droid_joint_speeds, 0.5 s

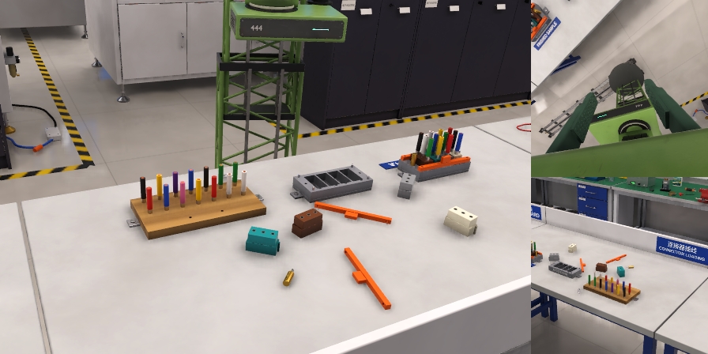R joints 7 1 145 0 35 -2, 413 -45 469, 0 0 -100, -10 -100 0, 80. Torso joints 816. Base. Camera 1832 -333 583, -87 17 -46, 16 98 6

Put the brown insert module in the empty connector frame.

[-0.05, 0.36, -0.40, -0.01, 0.03, -0.25, 0.34, 0.000, 0.000, 0.000, 0.000]
